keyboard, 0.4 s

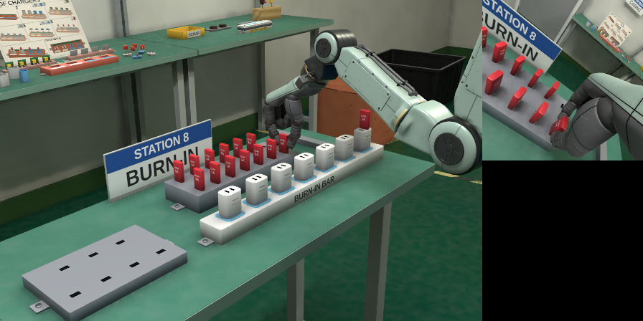R 88 469 1277, 0 100 0, -72 0 69, 8, tips 20 36 148, 21 74 150, 8 53 87, -13 48 77. Camera 540, -1 38 93, 100 3 0

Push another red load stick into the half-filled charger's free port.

> d1 r26 x8 thumb 0 2 -1 index 0 -2 -1 middle 0 0 -5 ring 0 1 -4
